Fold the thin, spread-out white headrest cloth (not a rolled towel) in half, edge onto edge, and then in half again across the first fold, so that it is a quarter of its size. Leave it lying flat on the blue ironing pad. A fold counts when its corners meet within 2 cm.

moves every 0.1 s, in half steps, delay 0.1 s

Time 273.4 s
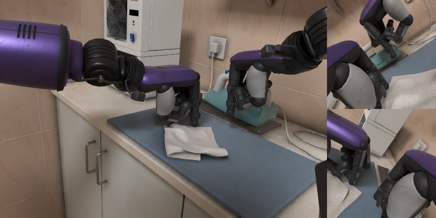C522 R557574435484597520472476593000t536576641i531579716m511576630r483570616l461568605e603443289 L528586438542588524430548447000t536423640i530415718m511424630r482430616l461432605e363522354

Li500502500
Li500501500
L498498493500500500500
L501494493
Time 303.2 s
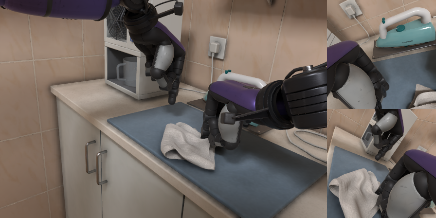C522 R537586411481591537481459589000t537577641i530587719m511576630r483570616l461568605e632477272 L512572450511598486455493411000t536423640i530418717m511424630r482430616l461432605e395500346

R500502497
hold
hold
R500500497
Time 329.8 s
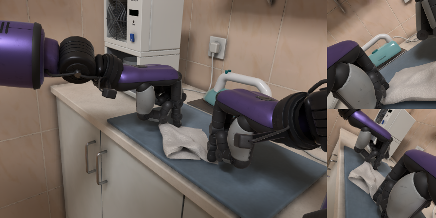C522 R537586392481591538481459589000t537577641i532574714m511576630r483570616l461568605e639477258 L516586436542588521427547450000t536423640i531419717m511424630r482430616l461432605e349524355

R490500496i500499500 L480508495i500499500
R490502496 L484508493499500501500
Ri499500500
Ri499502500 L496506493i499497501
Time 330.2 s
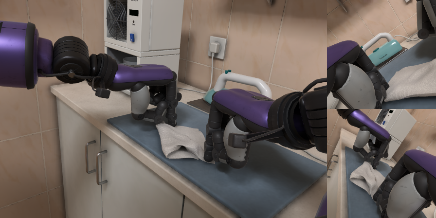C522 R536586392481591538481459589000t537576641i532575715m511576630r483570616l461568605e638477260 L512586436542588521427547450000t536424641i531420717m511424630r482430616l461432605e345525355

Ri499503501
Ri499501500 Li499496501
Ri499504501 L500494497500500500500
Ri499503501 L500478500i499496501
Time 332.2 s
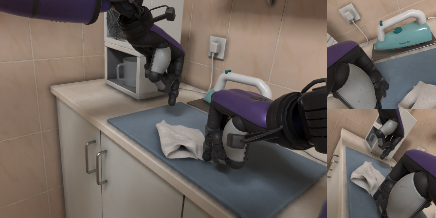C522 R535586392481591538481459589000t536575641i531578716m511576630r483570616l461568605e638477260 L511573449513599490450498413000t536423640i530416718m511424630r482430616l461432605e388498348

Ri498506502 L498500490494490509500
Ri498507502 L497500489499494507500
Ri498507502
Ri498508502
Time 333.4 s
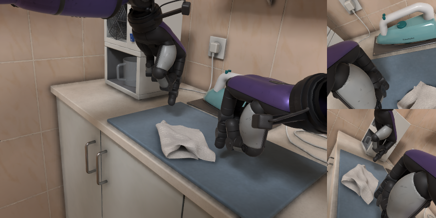C522 R544576390481590538481458589000t537577641i530585718m511576630r483570616l461568605e642478246 L512573449508599485458490410000t536423640i530416718m511424630r482430616l461432605e404499342

R526492505i500499500e492488520
R510494498500502497500e489488531
hold
hold
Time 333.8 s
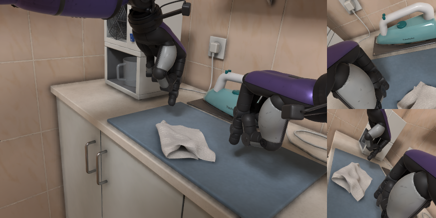C522 R550574391480591538480459589000t537577641i530583718m511576630r483570616l461568605e643478242 L512573450508599485458490410000t536423640i530416718m511424630r482430616l461432605e403499342

hold
R501496501
R496492518
R488488541
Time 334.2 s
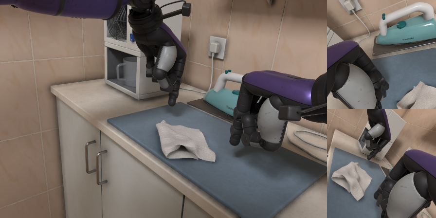C522 R550574391481591538481459589000t537577641i530582717m511576630r483570616l461568605e643478242 L512574450508599485458490410000t536423640i530416718m511424630r482430616l461432605e403499342

R480488564
R473488577 L491498489
R469490581
R464492580
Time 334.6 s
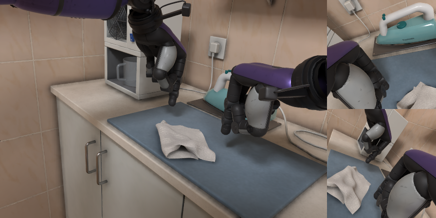C522 R546573404482591536480460590000t537577641i530582717m511576630r483570616l461568605e637470257 L512574450508599486458490410000t536423640i530416718m511424630r482430616l461432605e402499343

R463498578
R460504578
R457514576
R457524567
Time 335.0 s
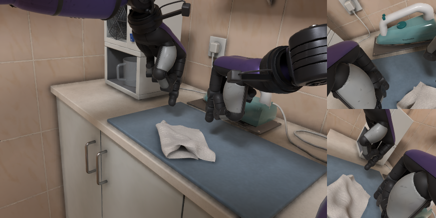C522 R538574422482592535480462590000t537577641i530582717m511576630r483570616l461568605e626466276 L512574450508599486458490410000t536423640i530416718m511424630r482430616l461432605e402498343

R464534549
R472540529
R486536512
R496526501506502503500
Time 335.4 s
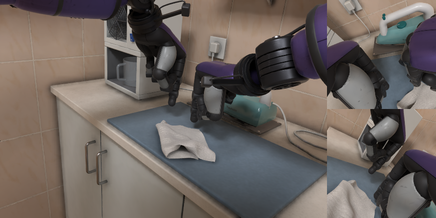C522 R530581434482592535480462590000t537577641i530582717m511576630r483570616l461568605e619472290 L512574450508599485458490410000t536423640i530416718m511424630r482430616l461432605e402499343

R500512497
hold
hold
hold
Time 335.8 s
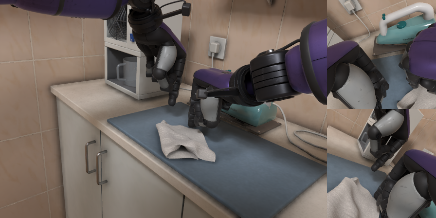C522 R530585435482591537481460589000t537577641i531582717m511576630r483570616l461568605e621478291 L512573450508599485458490410000t536423640i530416718m511424630r482430616l461432605e403499342

hold
hold
hold
R499498499
hold
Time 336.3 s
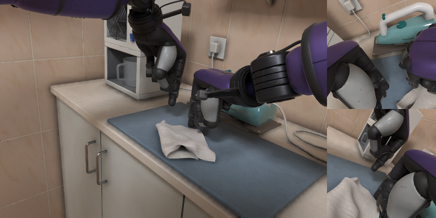C522 R530585435481591538481459589000t537577641i531582717m511576630r483570616l461568605e622479290 L512574449508599485458490410000t536423640i530416718m511424630r482430616l461432605e403499342

hold
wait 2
R500500497
hold
R500502497
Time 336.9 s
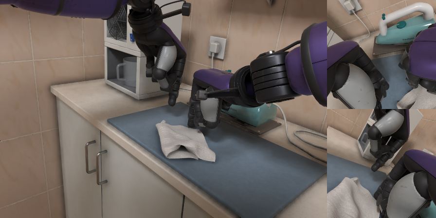C522 R530585435481591538481459589000t537577641i530582717m511576630r483570616l461568605e622479291 L512573449508599485458490410000t536423640i530416718m511424630r482430616l461432605e403499342

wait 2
R500500497
hold
Ri499503501
hold
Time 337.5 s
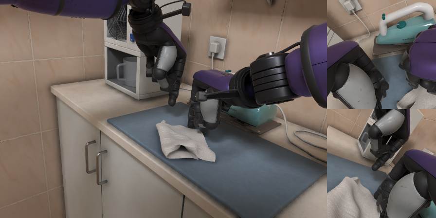C522 R530586435481591538481459589000t537577641i530582717m511576630r483570616l461568605e622480291 L512574449508599485458490410000t536423640i530416718m511424630r482430616l461432605e403499342

hold
R500498500
R503500503
R504500507
R504500507
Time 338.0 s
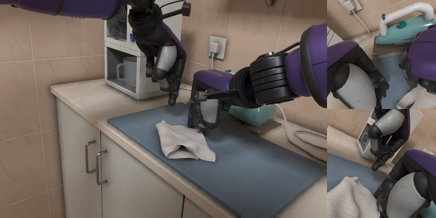C522 R530586435481591538481459589000t537577641i530585718m511576630r483570616l461568605e621480291 L512574449508599485458490410000t536423640i530416718m511424630r482430616l461432605e403499342

R507500507
R507500507i500501500
R506500508
R504500507i500499500
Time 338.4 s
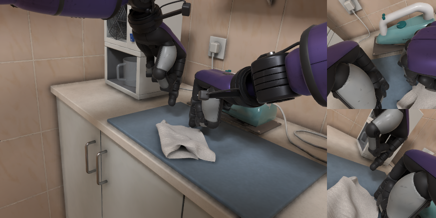C522 R531586437481591537481459589000t537577641i530584718m511576630r483570616l461568605e621480292 L512573449508599485458490410000t536423640i530416718m511424630r482430616l461432605e403499342

R503498503i500498500
hold
Ri500501500
R501498499
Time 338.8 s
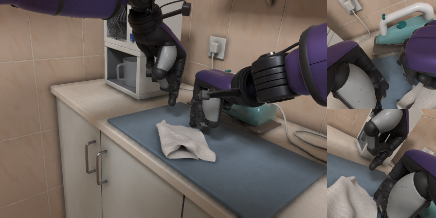C522 R532586438481591537481459589000t537577641i530582717m511576630r483570616l461568605e621480292 L512573449508599485458490410000t536423640i530416718m511424630r482430616l461432605e403499342

hold
R496496490i499504501
R487492479
R486492478i499505502
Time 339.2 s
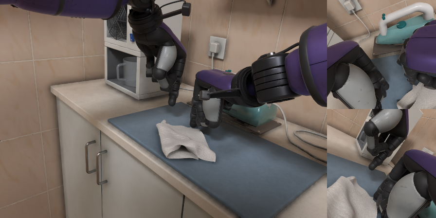C522 R531586438481591537481459589000t537577641i531581717m511576630r483570616l461568605e621480292 L512574449508599485458490410000t536423640i530416718m511424630r482430616l461432605e403499342

R491494486i499504501
Ri500503501
hold
hold
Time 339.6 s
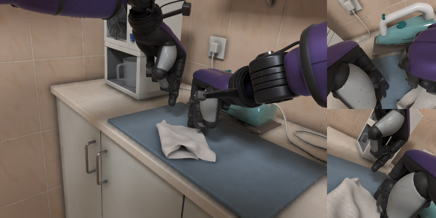C522 R529585435482591538481459589000t537577641i531581717m511576630r483570616l461568605e622480291 L512573449508599485458490410000t536423640i530416718m511424630r482430616l461432605e403499342

Ri499502501
hold
R500500497
R500504497
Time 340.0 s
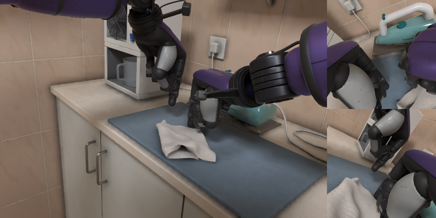C522 R529585435481591538481459589000t537577641i530583718m511576630r483570616l461568605e621479291 L512573449508599485458490410000t536423640i530416718m511424630r482430616l461432605e403499342

R500504497
R500504497
hold
hold
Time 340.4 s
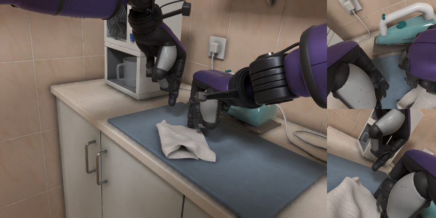C522 R529586435481591538481459589000t537577641i530583718m511576630r483570616l461568605e622480291 L512573449508599485458490410000t536423640i530416718m511424630r482430616l461432605e403499342

hold
Ri500501500
hold
hold
R500502500i500498500
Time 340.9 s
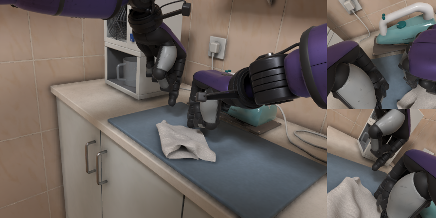C522 R529586435481591538481459589000t537577641i530584718m511576630r483570616l461568605e622480291 L512574449508599485458490410000t536423640i530416718m511424630r482430616l461432605e403499342

R503504503i500499500
R504504504i500499500
R506504506i500502500
R507504507
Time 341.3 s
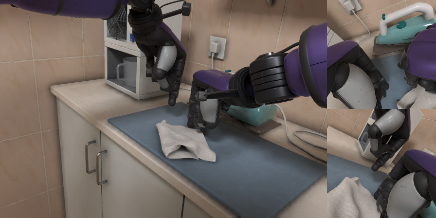C522 R530586436481591538481459589000t537577641i531581717m511576630r483570616l461568605e621480291 L512573449508599485458490410000t536423640i530416718m511424630r482430616l461432605e403499342

R509504508i499504501
R509504508i499505501
R507504507
R506504506i499506501
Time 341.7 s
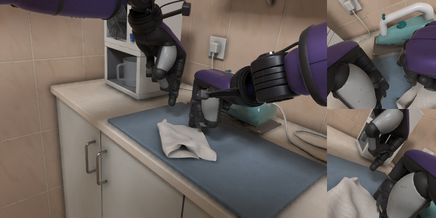C522 R531586438481591537481459589000t536576641i531579716m511576630r483570616l461568605e621480292 L512573449508599485458490410000t536423640i530416718m511424630r482430616l461432605e403499342

R507504507
R509504506
Ri499507502
Ri499508502
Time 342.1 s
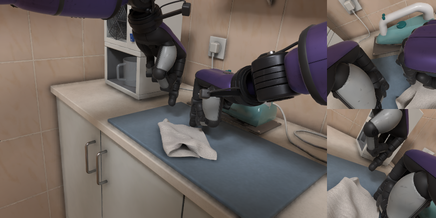C522 R531586439481591537481459589000t536576641i531579716m511576630r483570616l461568605e620480292 L512573449508599485458490410000t536423640i530416718m511424630r482430616l461432605e403499342

hold
Ri498509503
R506504503
R509504508i498510503
R509502511
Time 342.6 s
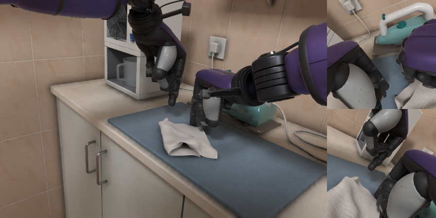C522 R532586439481591537481459589000t537577641i530585718m511576630r483570616l461568605e620480292 L512573449508599485458490410000t536423640i530416718m511424630r482430616l461432605e403499342

R511502511
R511504511
R511502511
R511502511i499504501
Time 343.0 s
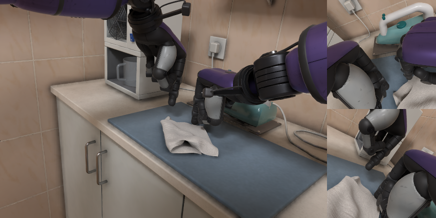C522 R533586442481591537481459589000t537577641i530585718m511576630r483570616l461568605e620480293 L512573449508599485458490410000t536423640i530416718m511424630r482430616l461432605e403499342

R511504511
R511504511
R511504511
R511504511
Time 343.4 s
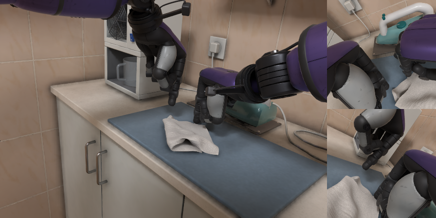C522 R535586444481591537481459589000t537577641i530584718m511576630r483570616l461568605e619480294 L512573449508599485458490410000t536423640i530416718m511424630r482430616l461432605e403499342

R511504511
R511504508
R507504504
hold
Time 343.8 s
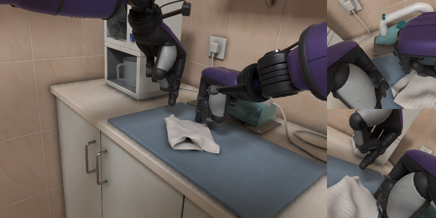C522 R537586446481591537481459589000t537577641i530583718m511576630r483570616l461568605e618480295 L512573449508599485458490410000t536423640i530416718m511424630r482430616l461432605e403499342

hold
R501478499
R510456496501502499500
R521442476i499503501
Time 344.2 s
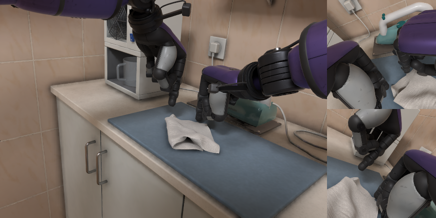C522 R537583447481590538481459589000t537577641i530585718m511576630r483570616l461568605e618479294 L512574450508599485458490410000t536423640i530416718m511424630r482430616l461432605e403499342

R530442451i500500501
R539456434i500499500
R546474424
R545492419
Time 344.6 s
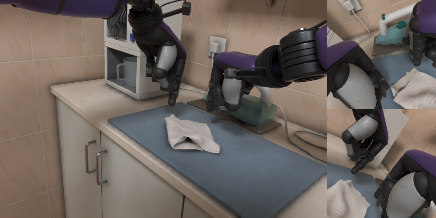C522 R544573436482590540482457589000t537577641i530585718m511576630r483570616l461568605e624471283 L512573449507599485458489410000t536423640i530416718m511424630r482430616l461432605e404499342

R543498416
R534502413
R528506413
R521510418
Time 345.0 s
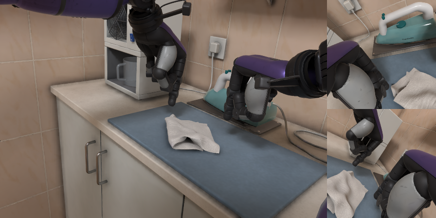C522 R553571418482589541482456588000t537577641i530582717m511576630r483570616l461568605e635474265 L512573449507599485458489410000t536423640i530416718m511424630r482430616l461432605e404499342

R516512426e504482476
R510512440
R506510456
R505508474
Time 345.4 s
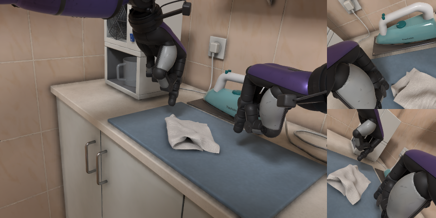C522 R556573404482589541482456588000t537577641i530582717m511576630r483570616l461568605e641477250 L512573449507599485458489410000t536423640i530416718m511424630r482430616l461432605e404498342

hold
hold
hold
R501496496
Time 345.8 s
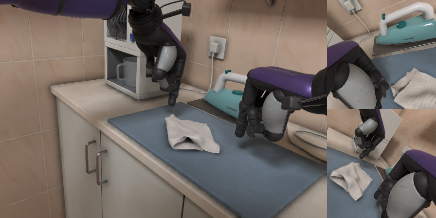C522 R556574402481590539481458589000t537577641i530582717m511576630r483570616l461568605e641476248 L512574449508599485458490410000t536423640i530416718m511424630r482430616l461432605e403498342

hold
R489498497
R466498498
R441502498
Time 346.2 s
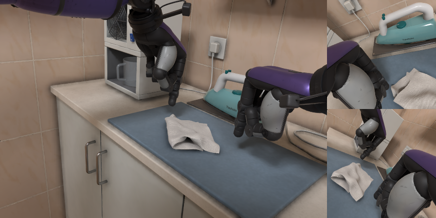C522 R554574402481591538481459589000t537577641i530582717m511576630r483570616l461568605e641475249 L512574449508599485458490410000t536423640i530416718m511424630r482430616l461432605e403499342

R419504500500498497500
R414518503
R421536507
R446544506
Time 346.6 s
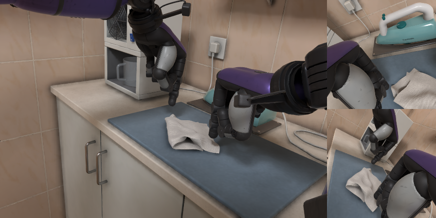C522 R537578403483592536480461590000t537577641i530582717m511576630r483570616l461568605e636473261 L512573449508599485458490410000t536423640i530416718m511424630r482430616l461432605e403498342

R477536500
R496520496
hold
hold
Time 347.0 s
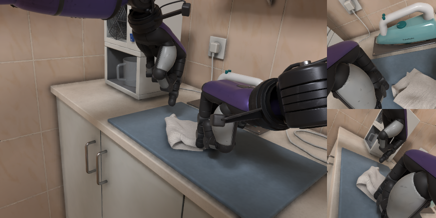C522 R532585404483591537480460589000t537577641i530582717m511576630r483570616l461568605e634478270 L512573449508599485458490410000t536423640i530416718m511424630r482430616l461432605e403499342

hold
hold
hold
hold
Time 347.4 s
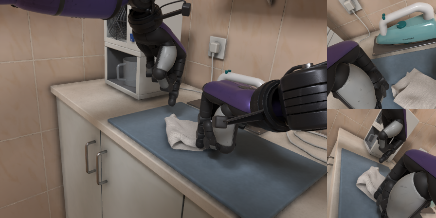C522 R532585404482591537480459589000t537577641i530582717m511576630r483570616l461568605e635480269 L512574449508599485458490410000t536423640i530416718m511424630r482430616l461432605e403499342

R501500499
R500502497
R500502497
R500502497
R500502497
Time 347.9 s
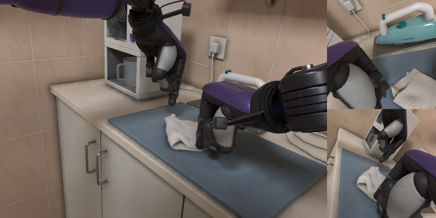C522 R532585404482591537480459589000t537577641i530582717m511576630r483570616l461568605e635480269 L512574449508599485458490410000t536423640i530416718m511424630r482430616l461432605e403498342

Ri500503501
hold
Ri499503501
Ri499503501
Ri499503501
Ri499503501
hold
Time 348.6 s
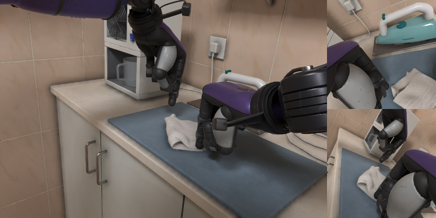C522 R532585403482591538480459589000t537577641i530584718m511576630r483570616l461568605e635481269 L512574449508599485458490410000t536423640i530416718m511424630r482430616l461432605e403499342

R497502500
R492502500
R490500499
R489500497
